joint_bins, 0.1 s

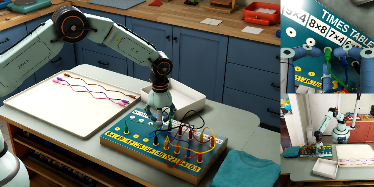R joints 35 44 76 8 52 50, 475 -348 860, 1 1 -100, 0 -100 -1, 29, tips 0 -22 132, 20 12 133, -20 11 133. Torso joints 248. Base. Camera -552 -984 1669, 71 50 -49, 57 -82 -2

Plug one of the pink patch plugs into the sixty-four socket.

128 124 127 128 133 128 50 128 128 128 128 128 128 128 128 128 128 128 128 128
